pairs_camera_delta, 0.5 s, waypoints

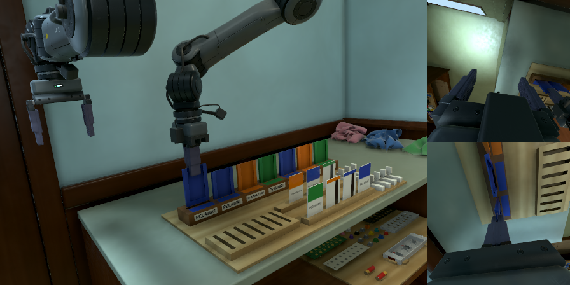R -50 69 772, 9 98 20, 57 11 -82, 1. L -331 -17 687, 9 98 20, 82 -19 54, 94. Base. Camera 349, -9 -98 -20

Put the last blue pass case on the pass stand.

R: position x=+2 y=+17 z=+4 rotation rx=+0.1 ry=-0.2 rz=+0.0 grip=-1 | base forward=+0 left=+0 turn_left=+0.0
